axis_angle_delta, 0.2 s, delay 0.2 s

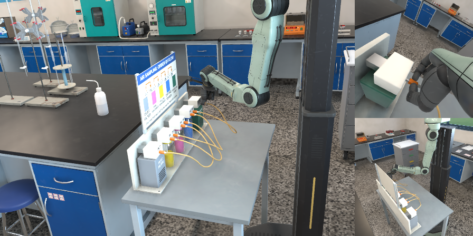R 446 -390 163, 21 1 -98, -9 -100 -3, 1, tips 22 41 129, 25 68 131, 8 54 76, -14 52 68. Base. Camera 71 1459 895, 26 -88 -39, -97 -25 -9

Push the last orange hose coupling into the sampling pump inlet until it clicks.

position: 1.2 0.1 0.0; rotation: 0.93 -0.15 0.34 3.0; gripper: 0.0; thumb: 0.5 2.3 -1.4; index: 0.4 -2.0 -1.4; middle: 0.0 -0.1 0.1; ring: 0.0 0.0 0.0
base: 0.0 0.0 0.0
